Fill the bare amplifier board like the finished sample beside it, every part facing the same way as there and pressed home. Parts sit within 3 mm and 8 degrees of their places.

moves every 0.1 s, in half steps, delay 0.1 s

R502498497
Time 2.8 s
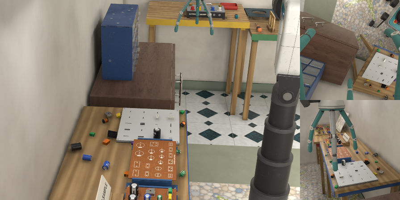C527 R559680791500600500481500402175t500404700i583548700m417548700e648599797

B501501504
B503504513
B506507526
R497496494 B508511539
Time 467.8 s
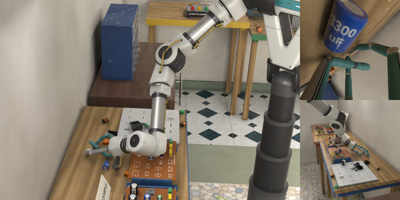C527 R450762646432549555446416507046t500543665i522513696m482504695e526672674

Rt500502501i501501501m493504501
Rt500503499i500500501m495503502
Rt500503498i498499501
Rt500501498m500500501
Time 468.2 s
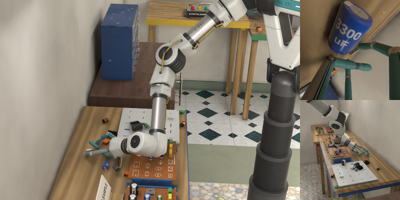C527 R450762645432549555446416507056t500548664i524515697m474508696e526672674

Rt500497499
Rt500494501m501500500
Rt500493502
Rt500492505
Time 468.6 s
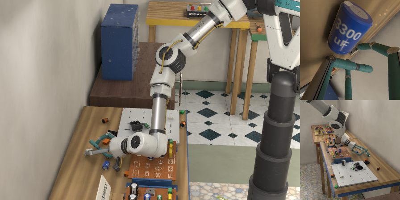C527 R450762645432548555446416506055t500548661i523514697m474508696e526672674

Rt500491507
Rt500491510
R506506501t500493509
R506488501506496501500t500495507e496494500
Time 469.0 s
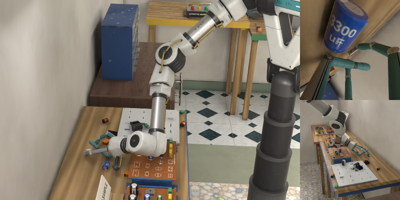C527 R450762645432549555446416507052t500543666i523514697m475508696e526672674

R506468501511492497500t500499502e481480512
R505446503528480484500t500505496
R503434502544468467500t500507493i500500501m501502501
R502434504561456454500t500504495m501503502
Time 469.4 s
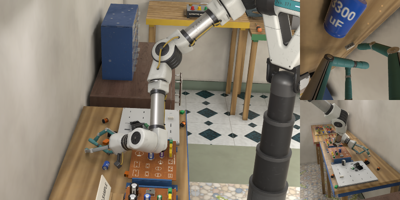C527 R450756646431548554440420495052t500544667i523514697m475508696e523669677

R499436502570448445500i500499502m502504503e458442518
R501444503576444439500e459440511
R501450503578442439500e463440509
R501458503578442439500e469446506
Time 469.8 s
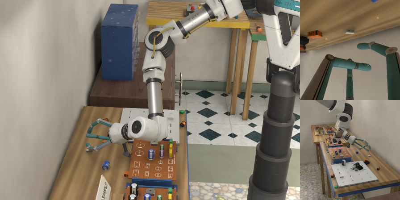C527 R450747646430549553429454448054t500546664i523513699m477513699e516659681

R501464503578442439500e474448501
R499470502578442439500e477450496
R500476500580440440500e481454494
R500482500579438441500e482456495
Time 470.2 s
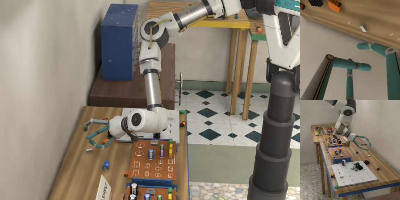C527 R449741646430550551447510416053t500546664i523513700m477513699e510650682

R501486503579438441500e484460491
R501492503579438441500e489468496
R501498503578438443500e494484499
R501510503580438444500e498496499
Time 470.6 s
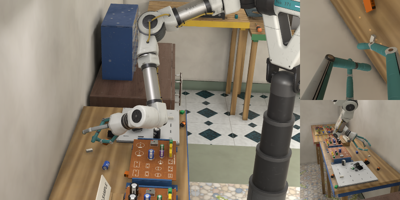C527 R449740646429552548491561421053t500546664i523513700m477513699e508643680

R499518502579438446500e503510502
R500530500569446452500e510526503
R500540500554456462500e513532498
R502550501533472478500
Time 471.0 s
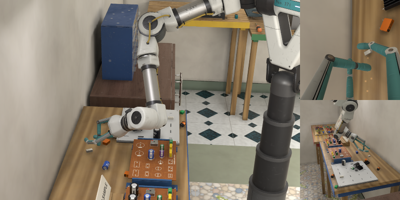C527 R448744646429553547535584458053t500546664i523513700m477513699e508644681

R502552501
R504536500
R504518500
R504504500500500500500
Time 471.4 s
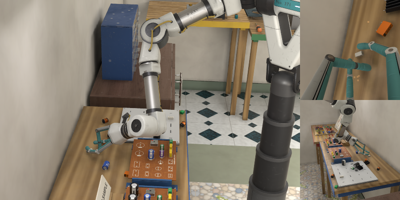C527 R448752646429553546544585471053t500546664i523513700m477513699e510649678

hold
hold
R500488500496508495500
R498480499489516491500
R492476498480530486500
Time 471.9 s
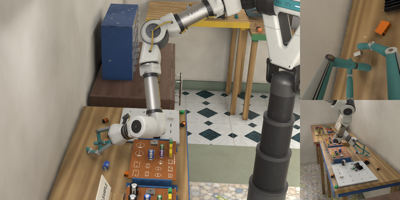C527 R448752646430554546545584470053t500546664i523513700m477513699e511650678

R491480500475540483500
R486484501474552481500
R484490500475560479500
R485498498480560479500
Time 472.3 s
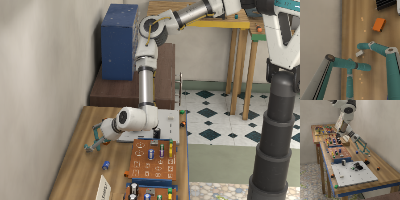C527 R447750647445566552543575450053t500546664i523513700m477513699e509647679

R488504498485554482500
R492508498491544488500
R496508500493534492500
hold
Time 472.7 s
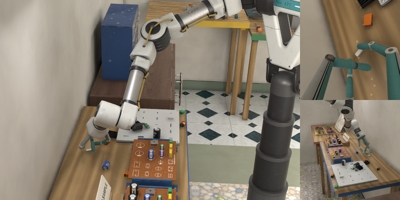C527 R446751647472576559531565431053t500546664i523513700m477513699e512649670

hold
R503498502500502500500
hold
hold
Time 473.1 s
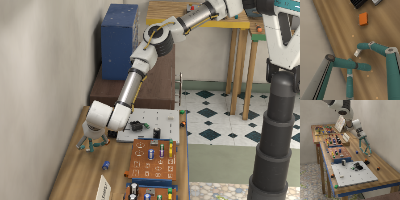C527 R446753647478577560526564427053t500546664i523513700m477513699e514650665

hold
hold
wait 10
R506494501
hold
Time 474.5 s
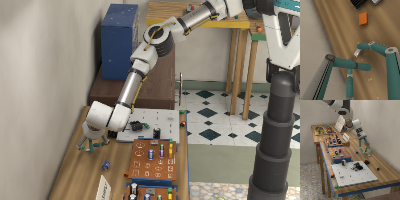C527 R446753647478577560526564428053t500546664i523513700m477513699e514650665

hold
hold
R506508501498490499500
R508518502495480497500
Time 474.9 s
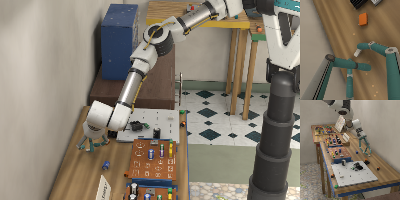C527 R446752647478577560526564428053t500546664i523513700m477513699e514650666

R509526505
R507524504496488500500e498506508
R504516500
R503508499500498500500
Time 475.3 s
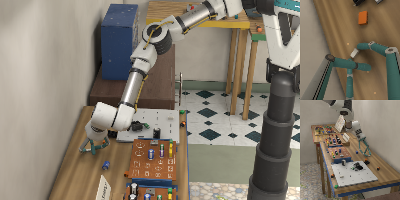C527 R447757647474579556534562429053t500546664i523513700m477513699e513651670

hold
hold
hold
Ri501501500
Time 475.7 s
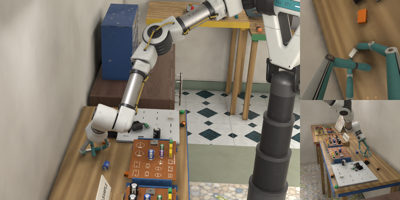C527 R447758647474579556534562429053t500546664i523513699m477513699e513651669

hold
Ri501502500
R504498500i501502500
hold
R504500500
Ri501502501m500501501
Rm500502501
Ri502503502m501503501
Ri502504502m500504501
Rm500505500
Ri489496501m512497500
Ri479489494m521490494
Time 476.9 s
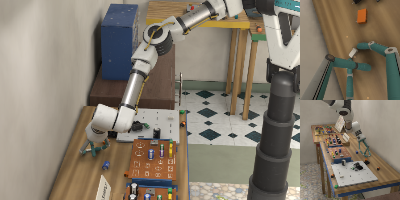C527 R447758647474579556534562429053t500546664i523513700m477513700e513651669

Ri481491494m517490495
Ri485497495m513495496
Ri487502497m513500497
Ri487503497m514500497
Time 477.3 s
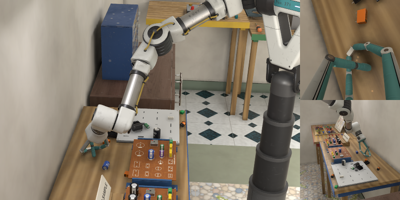C527 R447759647474579556534562429041t500546664i516505699m483506699e514651669

hold
hold
hold
hold
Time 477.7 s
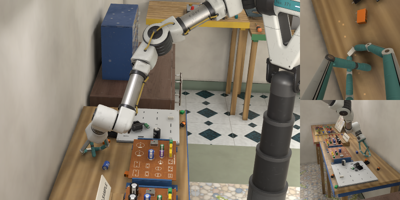C527 R447759647474579556534562429043t500546664i516510699m483508699e513651669

R509478496497504505500
R517460491494508510500
R530448483483520525500
R545448473474532538500
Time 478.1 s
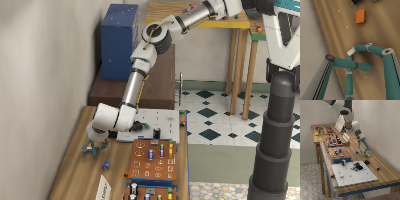C527 R447756646473579555531561428039t500546664i513510699m487507699e512649671

R561454461463542548500
R572458451459548553500
R557472461467536539500
hold
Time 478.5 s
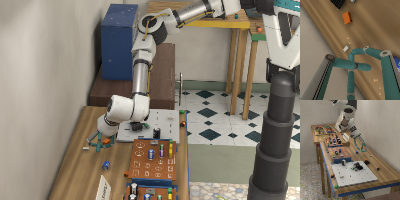C527 R455749640464580547500551414030t500546664i506509697m495507696e508646682

R511494493493508508500
hold
hold
hold
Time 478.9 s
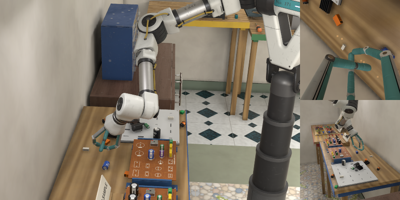C527 R459747637460580544488543410030t500546664i506509697m495507696e508646684

Ri518504503m482507503
hold
hold
hold
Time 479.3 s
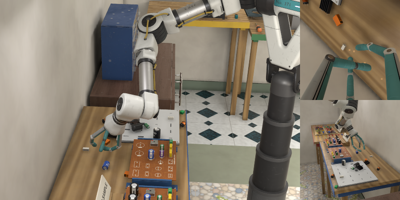C527 R459747637460580544488543411050t500546664i521512699m480512699e508646684

Ri501501500
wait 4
R503486506501490494500
R503476515502480488500
R502470533504464477500
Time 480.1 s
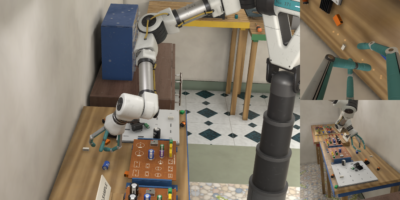C527 R459747637460581544489543410053t500546664i523513699m478513699e508646685

R504474550504452468500
R504484569505438464500
R504494583504430461500
R504508590504424461500
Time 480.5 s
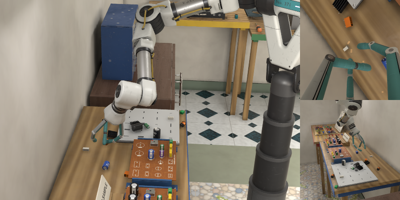C527 R459743644463586536520545413053t500546664i523513699m477513699e506639698

R504516587503424463500
R505526576502428469500
R504532562499436474500e513476570
R504532546499448481500
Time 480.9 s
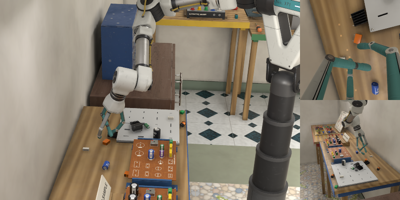C527 R460746658470593523564537432053t500546664i523513699m477513699e507633717

R502528529499460486500
R503518515
hold
hold
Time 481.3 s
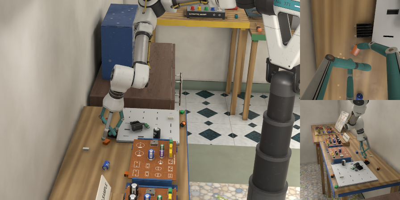C527 R460752663475596515582529451053t500546664i523513699m477513699e509631723

R502498501500498500500
hold
R503498499500500500500
R503496499i502501500m498501500
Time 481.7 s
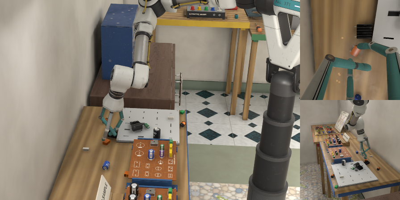C527 R460753664475596514583529452053t500546664i523513699m477513699e509631723

hold
Rm498501500
hold
hold
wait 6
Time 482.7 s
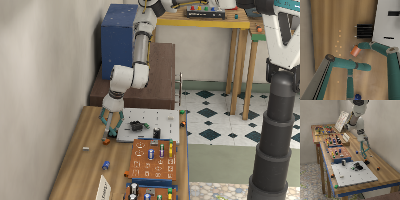C527 R460753664475596514583529452056t500546664i525514700m475515699e509631723

R504510500501500503500
R504524500502500504500
R504530500
R504528500
R504518498
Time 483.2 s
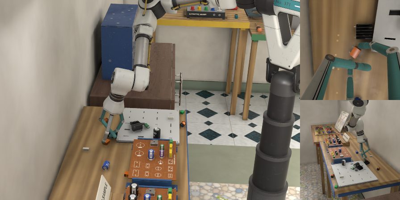C527 R460756664474595515582530452056t500546664i525514700m475515699e509633722

R503510499
hold
hold
hold
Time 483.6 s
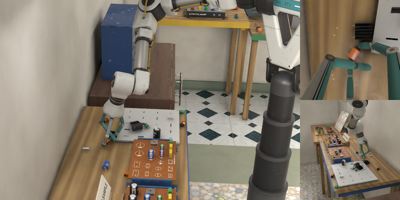C527 R460759664473595515582531452056t500546664i525514700m475515699e509635721

R504496500
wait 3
Ri496498502m504498502
hold
hold
Ri496498501m504498501
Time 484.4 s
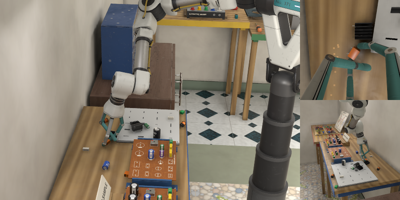C527 R460758664473595515582531452053t500546664i523513701m478513701e509635721

Ri496498501m504497501
Ri495498501m504497501
Ri494498500m505497500
hold
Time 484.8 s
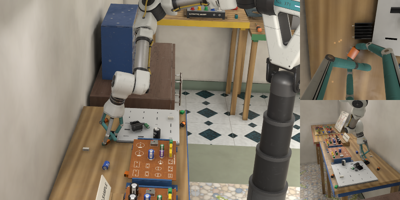C527 R460758664474595515582531452048t500546664i520511702m480510702e509635721

Rm505499499
Ri496500500m505500499
hold
hold
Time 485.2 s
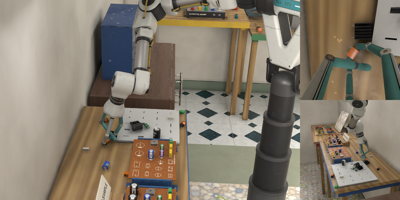C527 R460758664474595515582531452047t500546664i519510703m481510703e509635721

R504478505
R508458509i496499499
R521434523498512499500
R537424540497524498500
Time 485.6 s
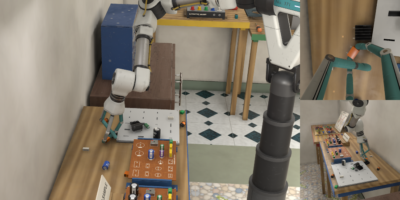C527 R461755665474595516582531452047t500546664i520510703m481510703e509633723

R554428563497538498500
R569440581498548496500
R579452593498552496500
R584466598498554496500
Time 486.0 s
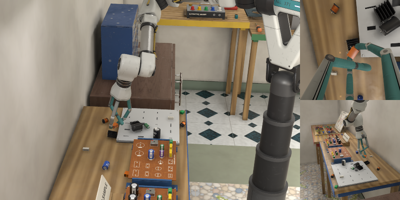C527 R470743676479596519570528434047t500546664i520510703m481510703e513627734

R587478602498554496500
R589486603499554497500
R589494603501554498500
R589502603501552498500
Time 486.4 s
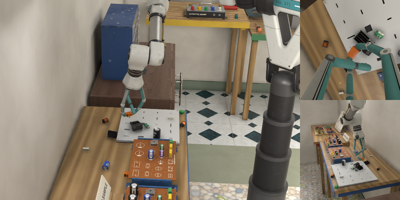C527 R485740693487597523546526415047t500546664i520510703m481510703e520622749

R587514602503554499500
R584522598503554499500
R574532588504552500500
R560538573504544500500
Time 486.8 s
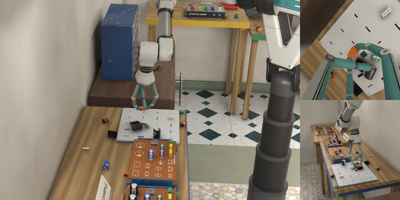C527 R500743711495596527517527405047t500546664i520510703m481510703e528617759

R545544551504530500500
R528542532503518499500
R516530516
hold
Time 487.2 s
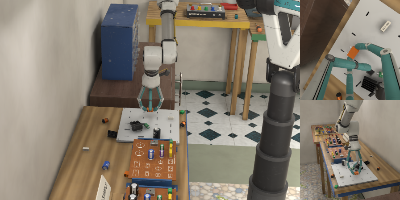C527 R507750720500596529500529404047t500546664i520510703m481510703e530616760

hold
hold
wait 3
R502498497
R500500496
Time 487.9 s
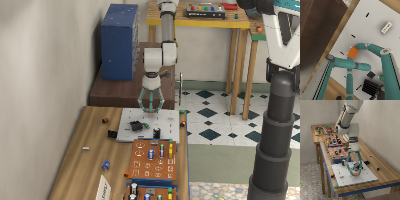C527 R508752720500596529500529404047t500546664i520510703m481510703e530617760

hold
R501498498
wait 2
R503504502500498500500
R503510502501498498500
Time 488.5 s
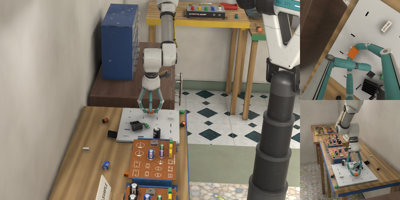C527 R507752720500596529500529404047t500546664i520510703m481510703e529617760

R505514503
R504514500501498498500
hold
R503504499
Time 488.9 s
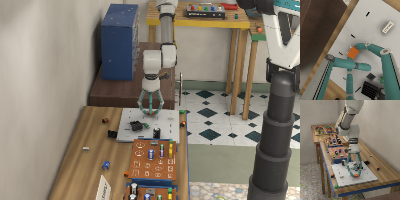C527 R508754720501596530501530404047t500546664i520510703m481510703e528618759

hold
hold
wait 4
R503496502
hold
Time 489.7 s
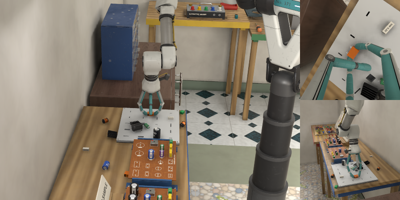C527 R508755720501595530502530405047t500546664i520510703m481510703e528619758

hold
hold
R503498499t500492508i505503500m495503500
Ri506504500m494504500
Rt500492508i506503500m494503500
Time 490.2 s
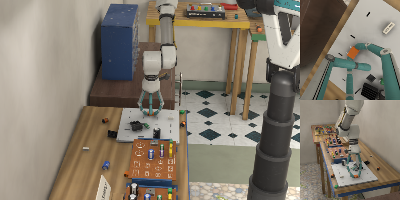C527 R508755720501595530502530405047t500544666i520510703m480511703e528619758

Rt500492507i503502499m497502499
Rt500491507i502502498
Rt500491507m499501498
Rt500492506i500501498
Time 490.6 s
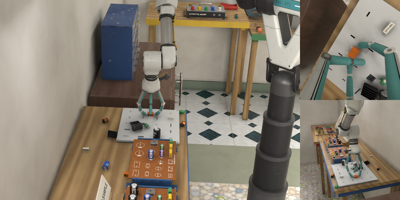C527 R508755720501595530502530405048t500532677i526514702m475514702e528619758

Rt500494505i499500498m500500498
Rm501500499
Rt500499501
hold
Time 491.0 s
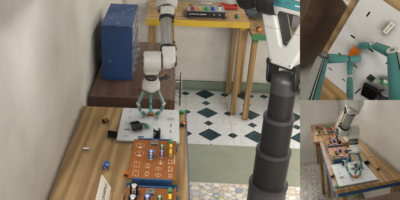C527 R508755720501595530502530405042t500523684i525515699m475514700e528619758

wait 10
R504490498509502500500
R503486495518502501500
R502484488530502501500e464528454
R502486485541502500500
R499490481551504499500
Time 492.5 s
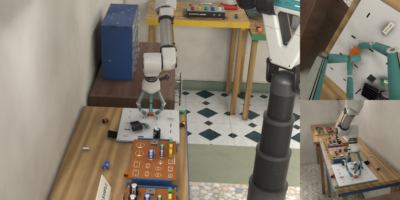C527 R508753720501593538501538407042t500523684i525515699m475514700e526621755

R500494479557504500500
R500500479562504501500
R500504479562504501500
R501508482556502502500
